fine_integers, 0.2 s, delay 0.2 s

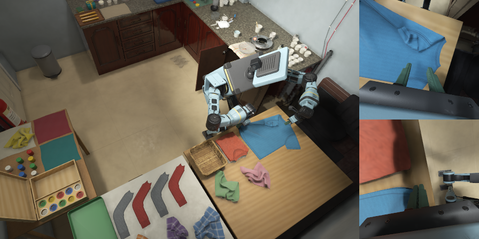R 365 -175 817, 0 -21 -98, -100 -5 2, 2. L 532 167 883, -26 -2 -96, -8 100 0, 40. Base. Camera 1033 -1070 2361, -50 27 -83, 44 90 3
36498,-17476,81680,21634,-20480,2118,200,53176,16699,88312,1214,-28711,149,4010,0,0,0

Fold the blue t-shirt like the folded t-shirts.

38379,-17826,82316,21331,-19843,1067,31,53171,16692,88314,1213,-28709,148,4010,6,-2,0
